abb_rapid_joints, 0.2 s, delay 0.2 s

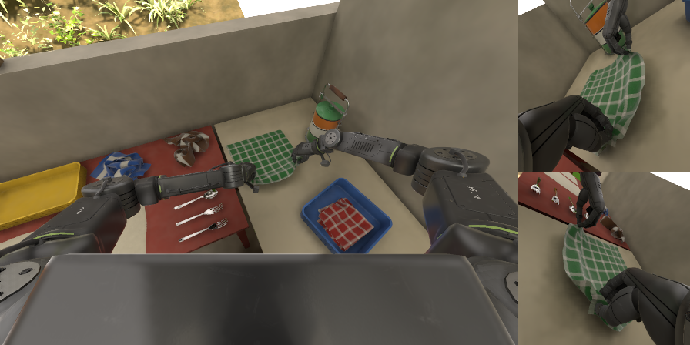R joints 63 40 -98 70 116 -33 -60, 545 -176 857, 0 1 -100, 39 92 1, 0, tips 14 36 102, 19 48 105, 5 46 104, -8 36 47, -18 35 43. L joints 45 31 -86 102 15 -58 63, 458 34 857, 0 0 -100, -92 38 0, 0, tips 14 -38 102, 20 -45 104, 5 -46 104, -9 -36 47, -18 -35 43. Torso joints 843. Base. Head 0 60. Camera 121 -1 1496, 50 0 -87, 0 -100 0
T_ROB_R: MoveAbsJ [63.4,40.3,-98.2,69.8,115.9,-32.5,-60.4], vmax, fine, tool0;
T_ROB_R: g_MoveTo 0.0;
T_ROB_R: Set_thumb [13.9,35.8,102.4];
T_ROB_R: Set_index [19.1,48.2,104.7];
T_ROB_R: Set_middle [5.3,46.1,104.0];
T_ROB_R: Set_ring [-8.4,35.7,46.9];
T_ROB_R: Set_little [-18.2,34.7,42.6];
T_ROB_L: MoveAbsJ [45.2,31.5,-86.1,101.6,15.0,-58.3,63.1], vmax, fine, tool0;
T_ROB_L: g_MoveTo 0.0;
T_ROB_L: Set_thumb [14.0,-38.5,101.8];
T_ROB_L: Set_index [19.5,-44.6,104.0];
T_ROB_L: Set_middle [5.1,-46.0,104.2];
T_ROB_L: Set_ring [-8.9,-35.8,47.0];
T_ROB_L: Set_little [-18.2,-34.8,42.5];
Set_torso [843.2];
Set_base [0.0,0.0,0.0];
Set_head [0.0,59.9];

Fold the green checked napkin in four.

T_ROB_R: MoveAbsJ [64.2,40.9,-98.4,70.9,115.5,-32.8,-59.4], vmax, fine, tool0;
T_ROB_R: g_MoveTo 0.4;
T_ROB_R: Set_thumb [14.8,45.8,97.7];
T_ROB_R: Set_index [18.1,40.2,101.7];
T_ROB_R: Set_middle [4.9,40.1,101.0];
T_ROB_R: Set_ring [-8.9,35.1,47.4];
T_ROB_R: Set_little [-17.6,34.0,43.1];
T_ROB_L: MoveAbsJ [45.6,31.7,-85.8,102.4,15.7,-59.0,62.8], vmax, fine, tool0;
T_ROB_L: g_MoveTo 0.4;
T_ROB_L: Set_thumb [14.9,-47.3,97.4];
T_ROB_L: Set_index [18.3,-39.5,101.8];
T_ROB_L: Set_middle [4.8,-40.5,101.7];
T_ROB_L: Set_ring [-9.1,-36.0,46.7];
T_ROB_L: Set_little [-17.6,-34.0,43.2];
Set_head [0.1,59.9];
